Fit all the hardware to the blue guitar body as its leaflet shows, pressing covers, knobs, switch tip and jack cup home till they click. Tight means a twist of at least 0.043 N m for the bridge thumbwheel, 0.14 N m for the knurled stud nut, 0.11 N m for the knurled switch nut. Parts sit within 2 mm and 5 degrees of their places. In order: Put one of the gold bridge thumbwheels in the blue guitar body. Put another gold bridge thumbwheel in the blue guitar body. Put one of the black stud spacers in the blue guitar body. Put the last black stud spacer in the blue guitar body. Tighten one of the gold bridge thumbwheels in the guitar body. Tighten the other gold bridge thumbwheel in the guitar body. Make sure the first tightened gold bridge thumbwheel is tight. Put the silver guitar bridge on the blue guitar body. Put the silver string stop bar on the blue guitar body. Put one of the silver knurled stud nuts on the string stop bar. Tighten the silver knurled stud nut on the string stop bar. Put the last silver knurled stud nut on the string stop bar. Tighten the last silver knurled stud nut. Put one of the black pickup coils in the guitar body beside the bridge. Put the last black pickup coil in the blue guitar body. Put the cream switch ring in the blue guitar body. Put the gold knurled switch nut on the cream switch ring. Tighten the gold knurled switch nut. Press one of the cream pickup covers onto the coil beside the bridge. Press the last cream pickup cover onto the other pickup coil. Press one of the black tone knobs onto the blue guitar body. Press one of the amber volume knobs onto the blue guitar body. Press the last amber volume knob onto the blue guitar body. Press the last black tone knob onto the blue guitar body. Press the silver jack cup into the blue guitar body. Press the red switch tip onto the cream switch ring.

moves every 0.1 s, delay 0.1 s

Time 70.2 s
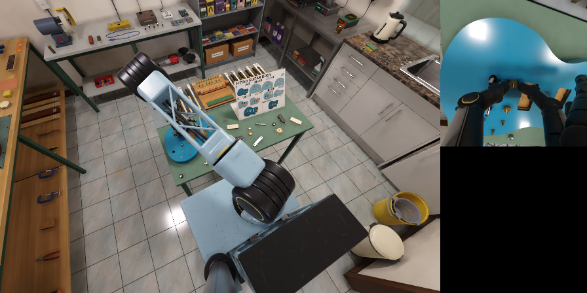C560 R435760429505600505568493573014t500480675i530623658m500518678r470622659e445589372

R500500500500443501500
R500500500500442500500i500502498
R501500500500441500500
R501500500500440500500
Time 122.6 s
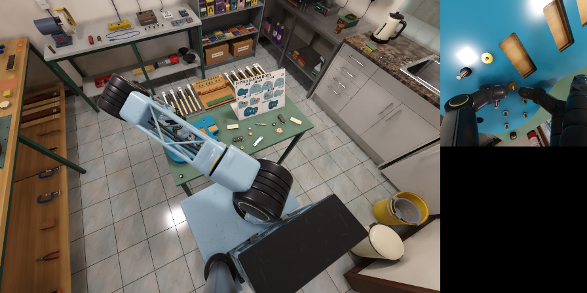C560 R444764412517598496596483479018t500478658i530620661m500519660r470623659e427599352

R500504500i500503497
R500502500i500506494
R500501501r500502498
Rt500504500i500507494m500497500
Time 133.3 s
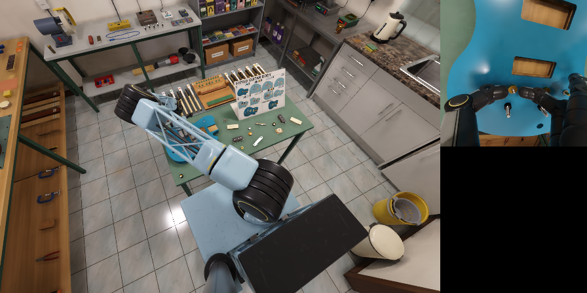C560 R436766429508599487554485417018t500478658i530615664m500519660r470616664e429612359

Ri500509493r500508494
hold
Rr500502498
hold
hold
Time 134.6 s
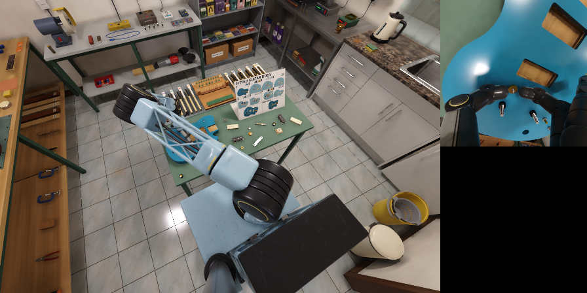C560 R436766429512599491579485441018t500478658i530624657m500519660r470624657e429611358

R500500500500484500500
R500500499500484500500
R500499499500488500500
hold
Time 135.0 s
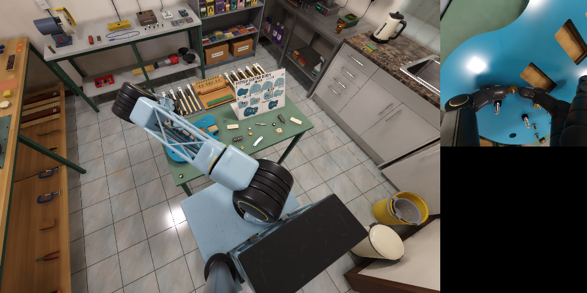C560 R436766429513599494591485461018t500478658i530624657m500519660r470624657e429609358

hold
Rt500501500m500499500
Rt500504500m500495500
Rt500505500
Rm500495500
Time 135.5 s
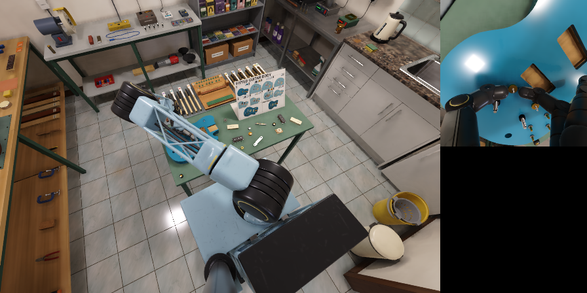C560 R436766429514599494592485463014t500480658i530624657m500517660r470624657e429609358

Rt500499500m500495500
Rt500499500m500499500
Rt500501499i500499501m500496498r500499501
Rt500504498i500495504m500494496r500495504
Rt500505497i500493506m500492495r500493506
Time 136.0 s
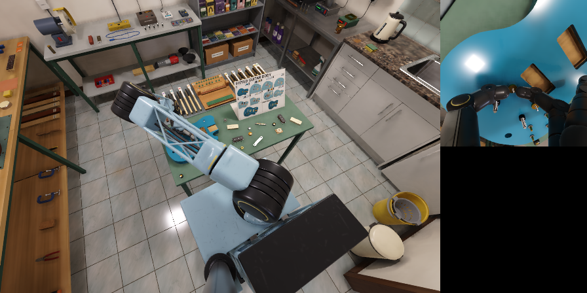C560 R436766429514599494592485463010t500480658i530623658m500514661r470623658e429609358

Ri500493506r500492506
Rt500506497i500492506m500491495r500492506
Ri500492506r500492506
Ri500492506r500492505
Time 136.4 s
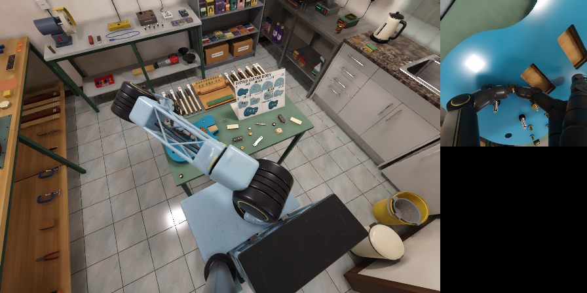C560 R436766429514599494592485463010t500481658i530614666m500514661r470614665e429609358

Ri500492505r500492505
R500500500500505500500i500493505r500492505
R500500500500511500500i500496502r500492505
R500500501500516500500i500496502r500492504
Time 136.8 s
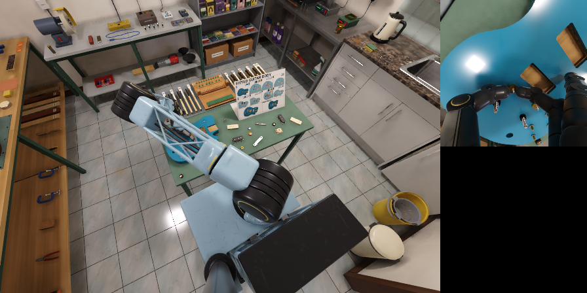C560 R436766429513599493589485457010t500481658i530607671m500514661r470604671e429610358

R501500501500517500500i500501499r500492504
R501500500500518500500r500493503
R501500500500517500500e499506500
R501501500500517500500
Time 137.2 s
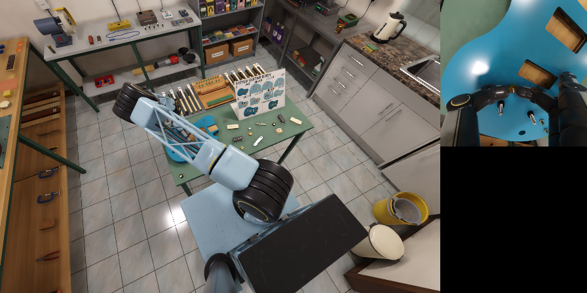C560 R436765429511599490576485436011t500480658i530603674m500515661r470595675e429611358

R501501500500517500500
R501501500500518500500
R501500500500517500500
R500500500500512500500
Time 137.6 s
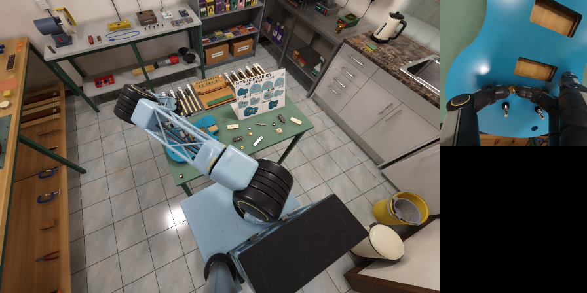C560 R436765429508599488558485420011t500481658i530603673m500515661r470595676e429612358

R501500500500506500500
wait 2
Rt500504498i500503498m500493496
Rt500501500i500501499m500498499
Rt500499500i500501500m500501500
hold
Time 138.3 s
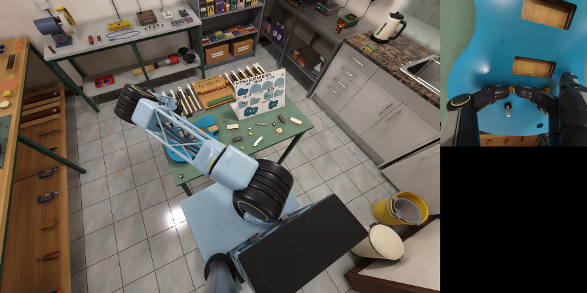C560 R436765429508599487554485417011t500481658i530601675m500515661r470595676e429612359

Rt500498500m500502500
Rt500498500m500502500
Rt500496500i500505497m500505500r500507497
Rt500498500i500513491r500518490
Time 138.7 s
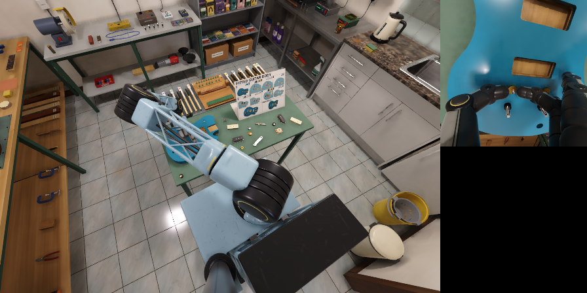C560 R436765429508599487554485417014t500479658i530603673m500516661r470595676e429612359

Rt500500499m500503499r500520489
Rt500501500i500509493r500516490
Ri500510492m500500499r500512491
Ri500509492r500509492
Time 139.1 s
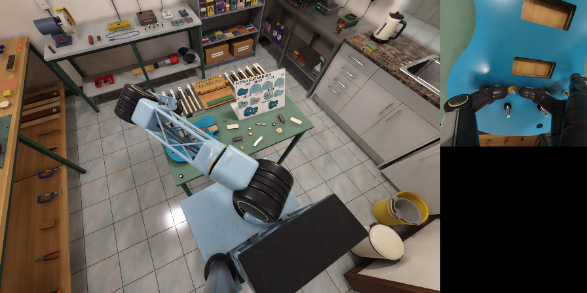C560 R436765429508599487554485417019t500478658i530616665m500520660r470616664e429612359

Ri500507494r500507494
R500500500
hold
R500498500i500505496r500501499
